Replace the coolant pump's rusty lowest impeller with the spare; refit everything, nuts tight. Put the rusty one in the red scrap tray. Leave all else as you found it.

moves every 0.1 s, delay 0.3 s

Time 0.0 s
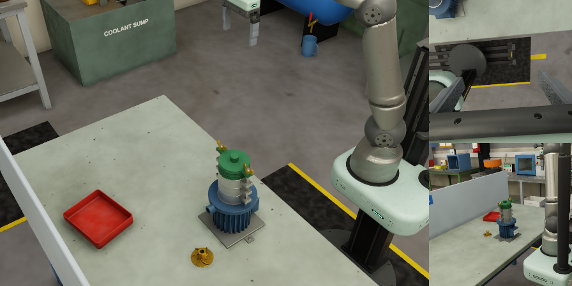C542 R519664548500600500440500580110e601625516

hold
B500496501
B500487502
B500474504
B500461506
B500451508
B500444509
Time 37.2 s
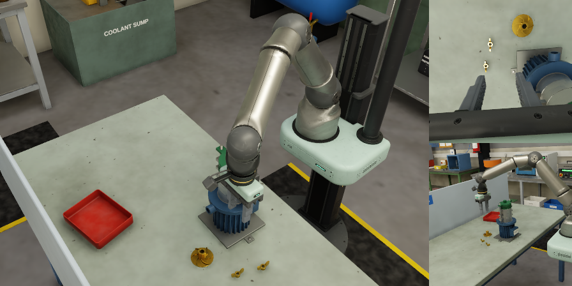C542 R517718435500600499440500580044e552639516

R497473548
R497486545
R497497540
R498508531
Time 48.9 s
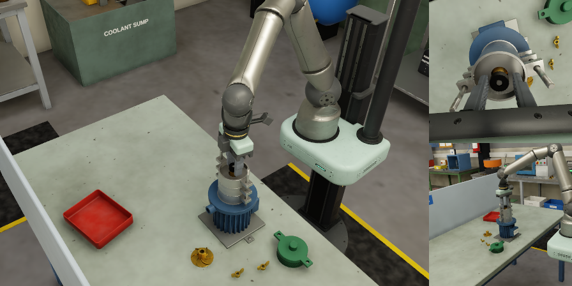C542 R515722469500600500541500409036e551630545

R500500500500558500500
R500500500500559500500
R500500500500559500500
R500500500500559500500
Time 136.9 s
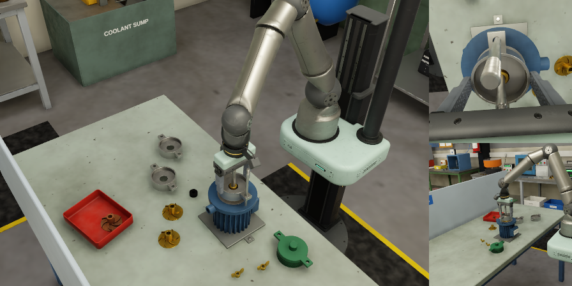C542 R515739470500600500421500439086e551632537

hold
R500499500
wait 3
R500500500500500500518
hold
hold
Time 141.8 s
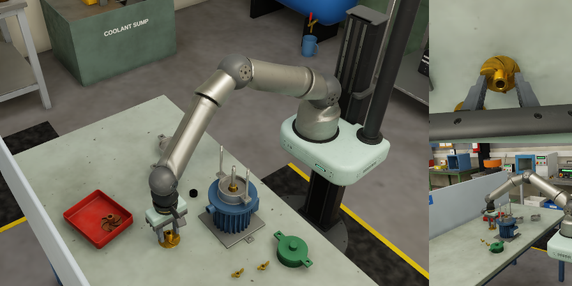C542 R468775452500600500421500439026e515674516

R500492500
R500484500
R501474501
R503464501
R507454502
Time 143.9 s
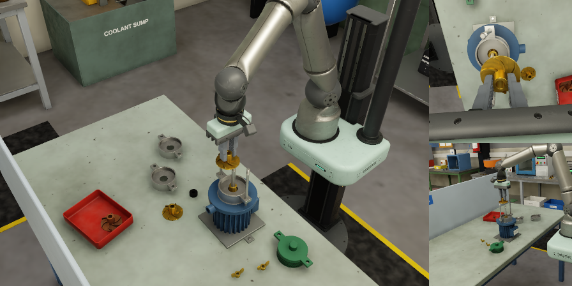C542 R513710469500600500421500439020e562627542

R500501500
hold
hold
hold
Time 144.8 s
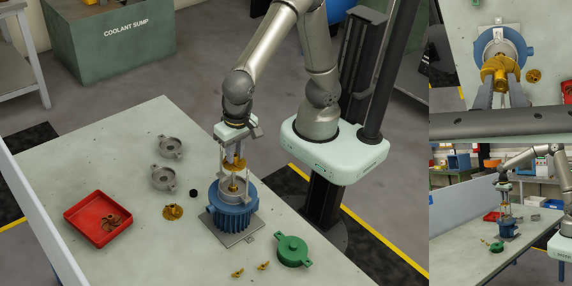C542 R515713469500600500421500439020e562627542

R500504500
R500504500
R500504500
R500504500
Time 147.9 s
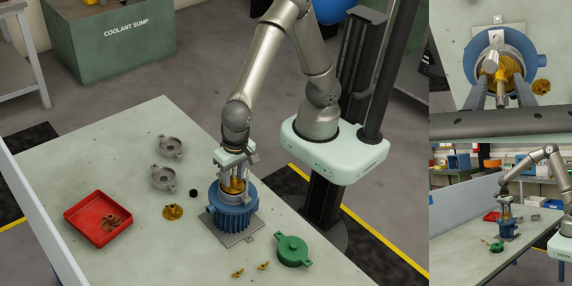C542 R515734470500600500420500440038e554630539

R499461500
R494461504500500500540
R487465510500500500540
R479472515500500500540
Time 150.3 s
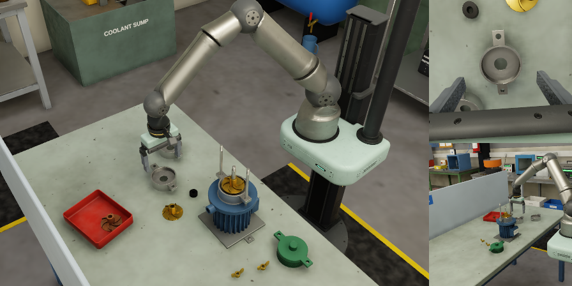C542 R459758510500600500421500439106e523650551

hold
hold
hold
R500505500
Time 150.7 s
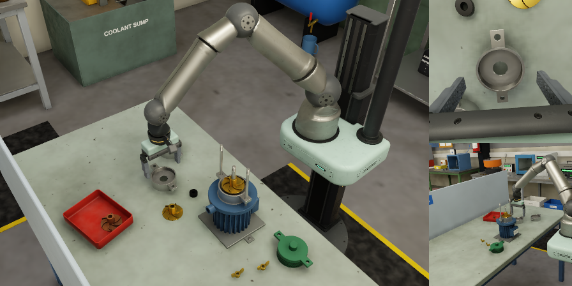C542 R459765511500600500421500439106e520652551

R500511500
R500516500
R500518500
R500518500
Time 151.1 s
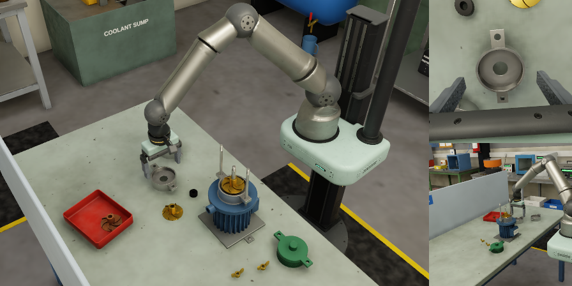C542 R459766511500600500421500439106e519653551

R500515500
R500511500
R500508500
hold
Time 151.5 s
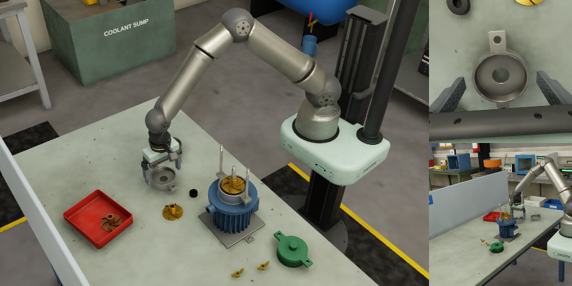C542 R459773511500600500421500439106e517656550

R500501500500500500460
R500500500500500500460
R500500500500500500460
R500499500500500500460
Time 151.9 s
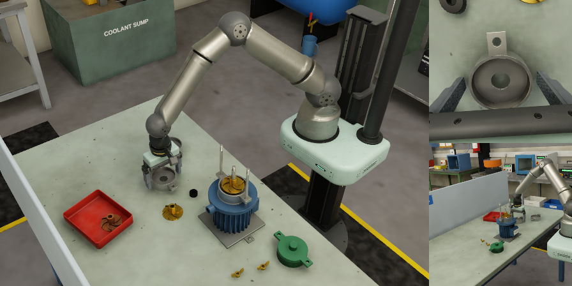C542 R459776511500600500421500439106e515658549

R500498500500500500490
R500492500500500500490
R500483500500500500490
R500472499
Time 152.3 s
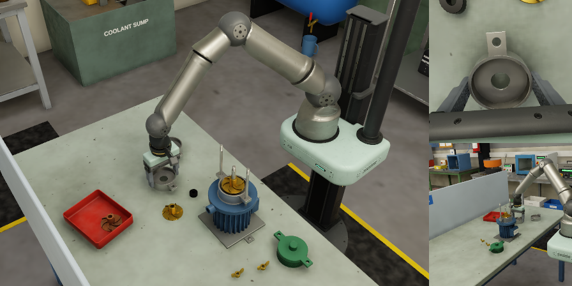C542 R459777511500600500421500439086e515658549

R501462498
R504452497
R507444496
R511440492
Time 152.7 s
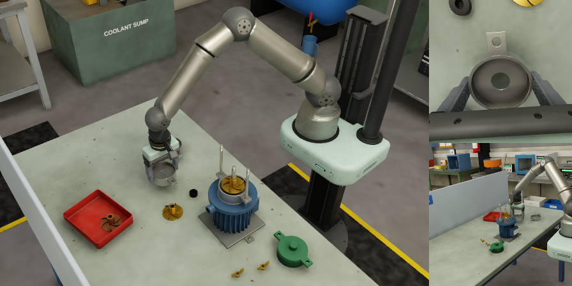C542 R459766510500600500421500439086e520653550

R515439488
R520440484
R524443482
R529447479
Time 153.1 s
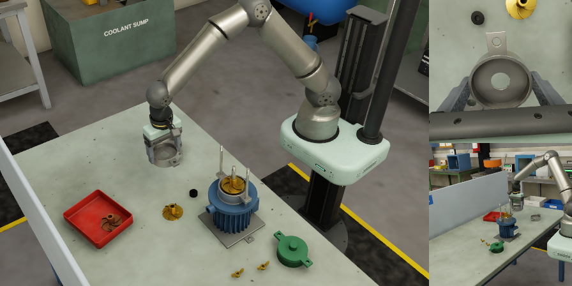C542 R463744508500600500421500439086e529644551

R533450475
R538455472
R541460470500501500500
R544467467
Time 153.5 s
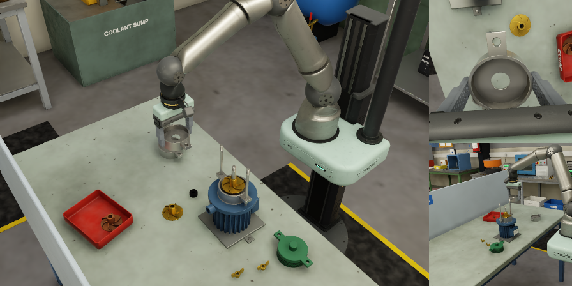C542 R476717498500600500421500439086e546632549

R545474465
R544484467
R542492470
R536501474
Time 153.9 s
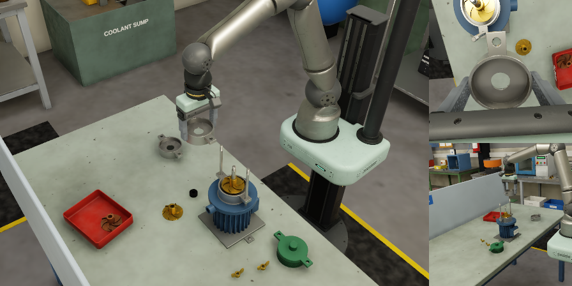C542 R493704486500600500420500440086e556628547

R529508478
R520514485e497501497
R513516491
R506514496
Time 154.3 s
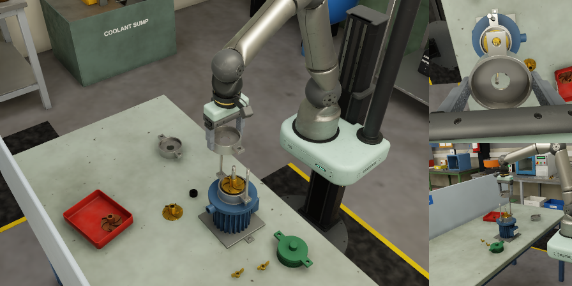C542 R510702473500600500420500440086e564626544

R502509498
R500504500
hold
hold
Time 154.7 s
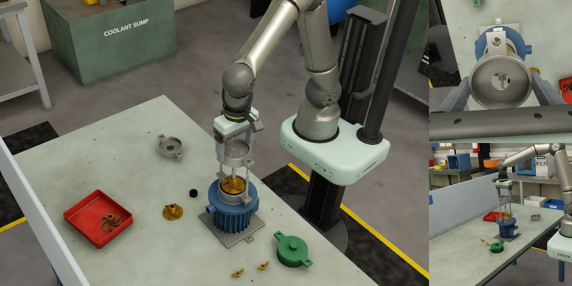C542 R515709469500600500420500439086e563626543

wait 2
R500500500500499500500
R499502501
R500503501
R500503500
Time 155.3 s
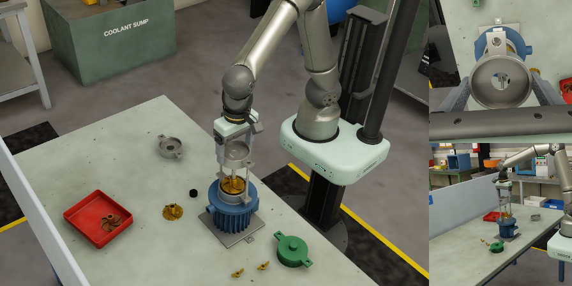C542 R515710470500600500420500439086e562626543

R500503500
R500504500
R500504500
R500504500
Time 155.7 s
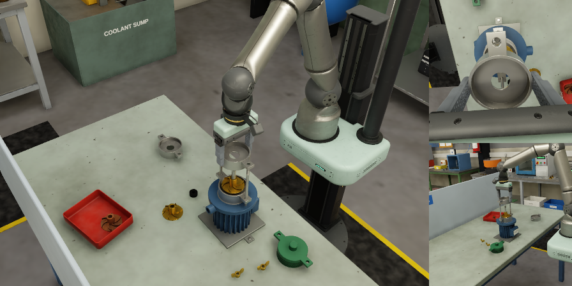C542 R515711470500600500421500439086e562627543

R500504500
hold
R500500500
hold
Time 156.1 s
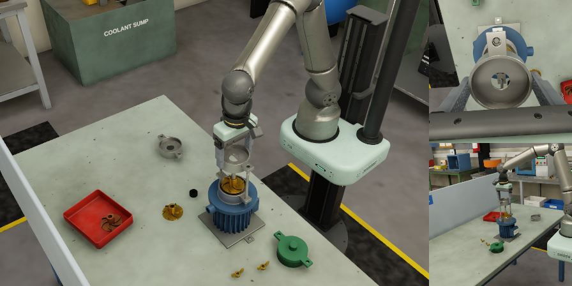C542 R515713470500600500421500439086e561627542

hold
R500506500
R501514500
R500522500
R500527500
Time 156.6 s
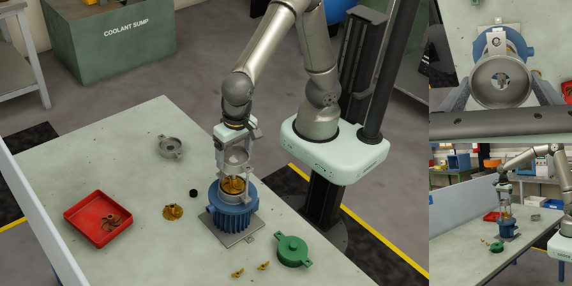C542 R515715470500600500421500439086e560627542

R500528500
R500525500
R500520500
R501516500
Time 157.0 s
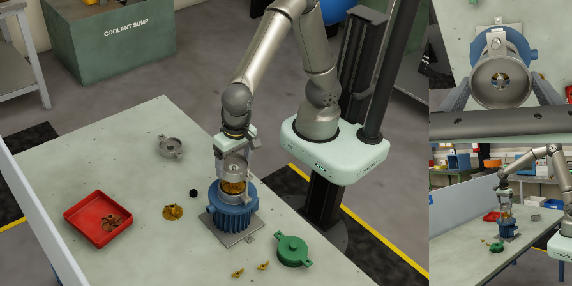C542 R515724470500600500421500439086e557628541

R501511500
R500506500
R500502501
hold
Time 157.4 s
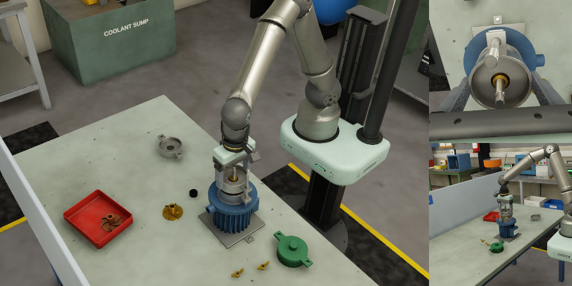C542 R515735470500600500421500439086e553631538

hold
hold
R500500500500500500518
hold
hold
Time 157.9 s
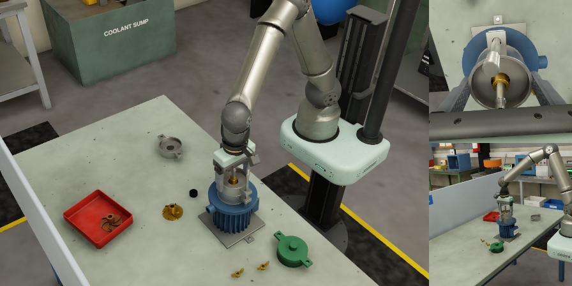C542 R515736470500600500421500439086e552631538

hold
R500497500
R500490500
R500481500
R500472500
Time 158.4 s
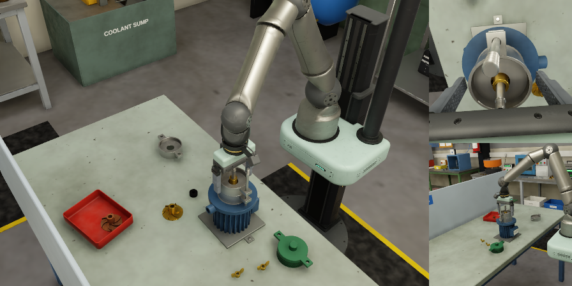C542 R515736470500600500421500439104e552631538

R498464500
R495458501
R486457503
R475460504
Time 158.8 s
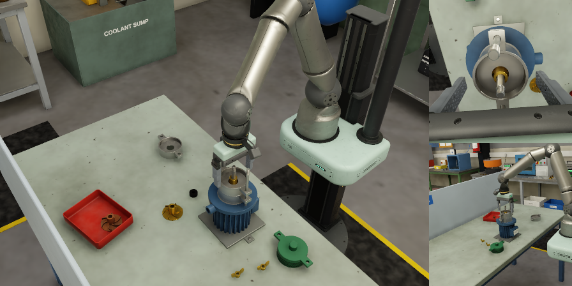C542 R515726470500600500421500439104e557628541

R465468506500500500460
R458478508500500500460
R455491508500500500460
R455504507501500500470
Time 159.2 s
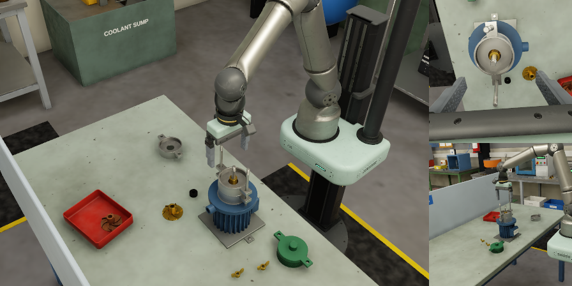C542 R507708471500600500421500439104e558628542

R458518507
R463530506
R468540506
R473548505
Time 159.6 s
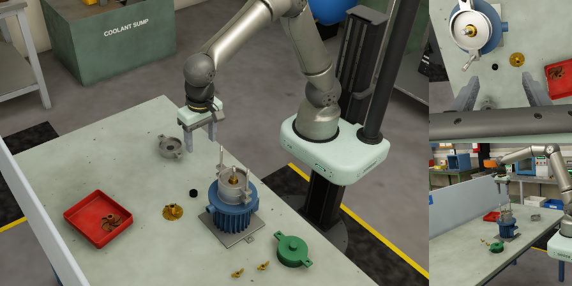C542 R488706474500600500421501439045e545634541

R478554504e473520499
R484557502
R489555502
R493551501
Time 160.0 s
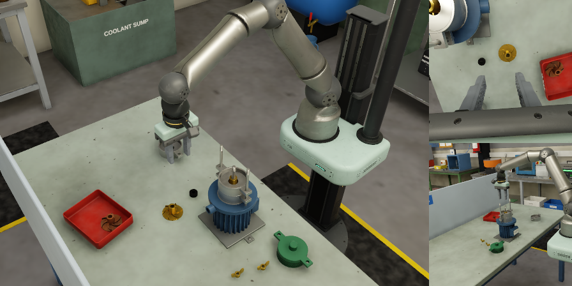C542 R475722477500600501421501439044e536640539

R495545501
R497539501499501500500
R498532500
R499526500
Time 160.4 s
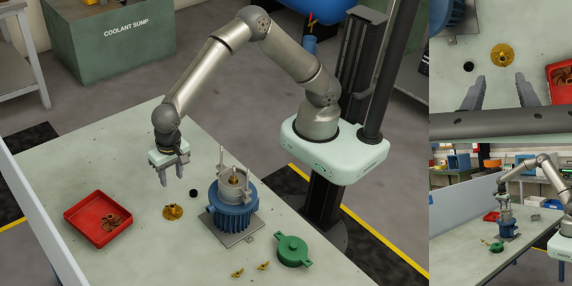C542 R470748477500600501421501439044e524651536

R500520500
R500513500
R500507500
R500503500
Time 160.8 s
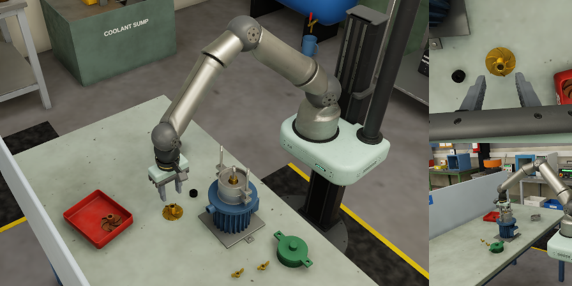C542 R469761478501600500420500439044e521655535

hold
hold
hold
R500507500
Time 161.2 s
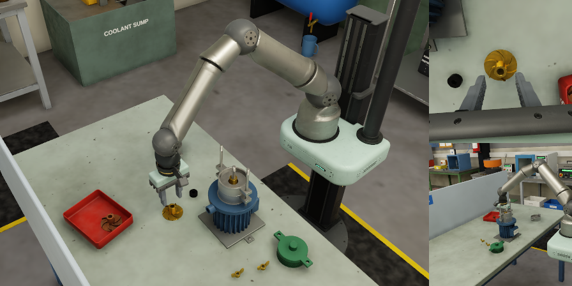C542 R469765478500600500420500439044e519657534

R500514500
R500520500
R500520500
R500517499
R500511499
